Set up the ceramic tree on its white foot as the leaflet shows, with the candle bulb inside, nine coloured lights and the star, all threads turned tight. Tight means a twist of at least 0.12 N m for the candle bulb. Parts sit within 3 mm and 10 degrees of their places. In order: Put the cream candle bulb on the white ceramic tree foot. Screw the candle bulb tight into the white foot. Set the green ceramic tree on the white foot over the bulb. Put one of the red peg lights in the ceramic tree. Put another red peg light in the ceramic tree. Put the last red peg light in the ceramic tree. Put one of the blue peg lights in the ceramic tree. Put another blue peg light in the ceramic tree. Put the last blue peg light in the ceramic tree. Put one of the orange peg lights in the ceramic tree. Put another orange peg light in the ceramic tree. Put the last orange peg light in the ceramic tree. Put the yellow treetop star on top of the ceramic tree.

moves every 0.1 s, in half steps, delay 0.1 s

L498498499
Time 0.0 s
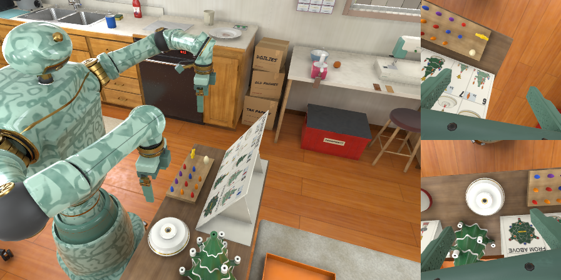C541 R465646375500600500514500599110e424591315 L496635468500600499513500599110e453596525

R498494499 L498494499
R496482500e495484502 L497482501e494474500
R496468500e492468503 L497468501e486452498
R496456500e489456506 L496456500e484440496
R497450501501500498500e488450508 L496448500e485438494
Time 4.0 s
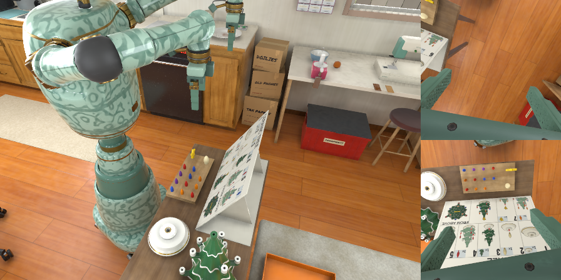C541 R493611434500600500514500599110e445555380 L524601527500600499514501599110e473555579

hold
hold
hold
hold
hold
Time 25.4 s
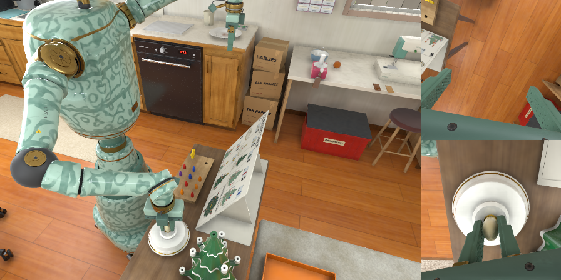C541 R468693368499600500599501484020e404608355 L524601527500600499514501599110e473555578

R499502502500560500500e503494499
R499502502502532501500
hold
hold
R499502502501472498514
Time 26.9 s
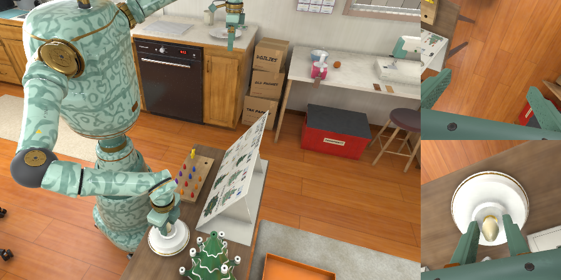C541 R468693368499600500531500595034e404608355 L524601527500600499514501599110e473555578

R498500499498388499500
R500500500500386500500
R500498500498386499500
R500498500499386497500
R500498500498388499500e503494499
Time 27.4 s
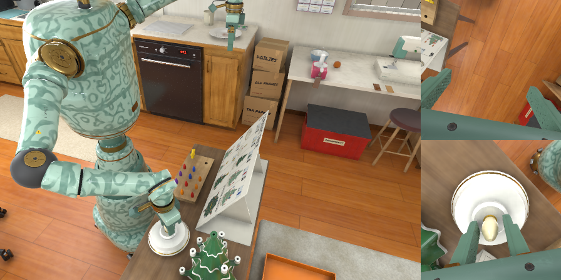C541 R468693368499600500430499571034e404608355 L524601527500600499514501599110e473555578

R500500500498386499500
R500500500500386500500
R497498501500388500500
R497498501499388497500
R500500500499386497500
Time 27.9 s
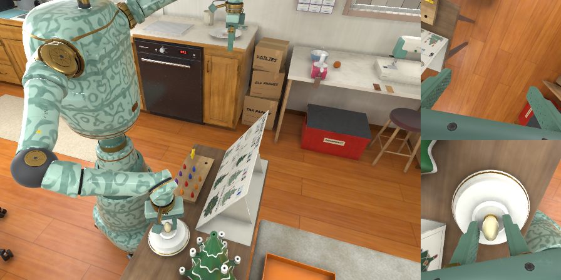C541 R468693368499600500404499471034e404608355 L524601527500600499514501599110e473555578

R500500500499386497500
R500498500498386499500
R498498499498386499500
R500498500501386498500
R500498500501392498500
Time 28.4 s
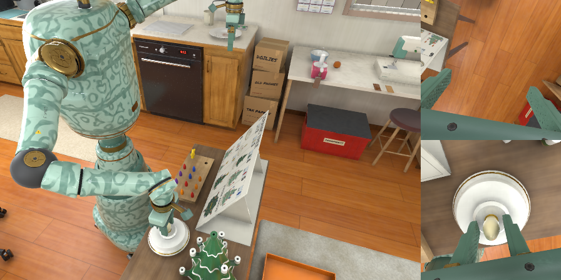C541 R468693368499600500482500402034e404608355 L524601527500600499514501599110e473555578

R500500500498414499500
R500500500498442499484
R498498499500468500500
hold
R497498501500500500497
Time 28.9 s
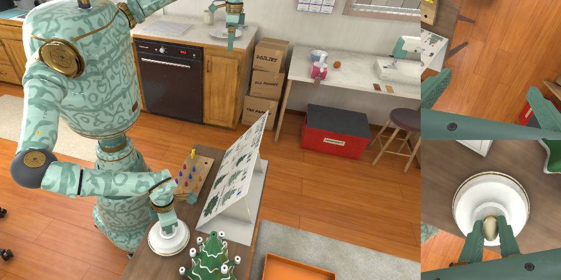C541 R468693368499600500541500409020e404609355 L524601527500600499514501599110e473555578

hold
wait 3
R497500501500526500500
R497500501502556501500
R497500501502584501500
R497500501502606501500
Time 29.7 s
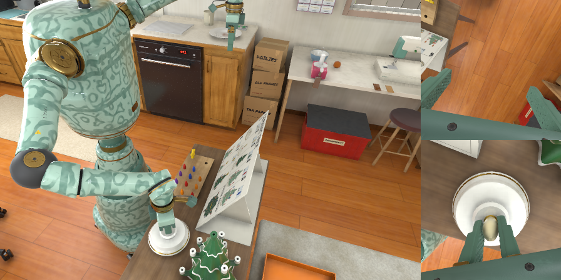C541 R468693368500600500521500402020e404609355 L524601527500600499514501599110e473555578

R497502501502612501500
R499502502502614501500e504494500
R499502502504614502500
R499502502504614502500
R499504502502614501500
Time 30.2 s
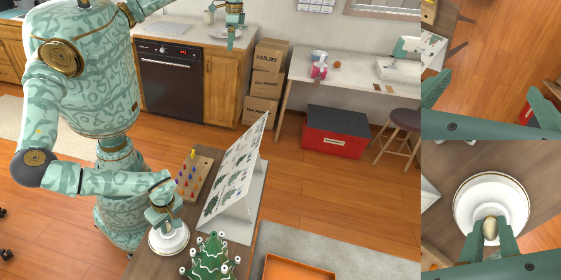C541 R468693368500600500425500433020e404608355 L524601527500600499514501599110e473555578

R499504502502614501500
R499504502502614501500
R499504502502614501500
R499504502502614501500
R499504502502614501500
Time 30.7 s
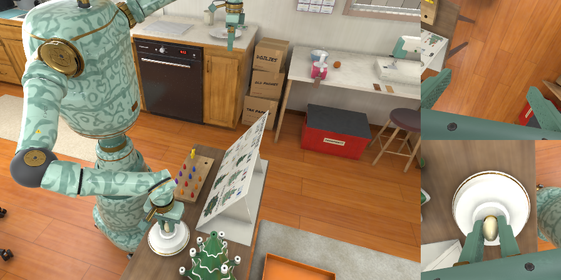C541 R468693368500600500407500536020e404608355 L524601527500600499514501599110e473555579

R499504502502612501500
R499504502502612501500
R500504500502614501500
R500504500502614501500
R500502500502614501500
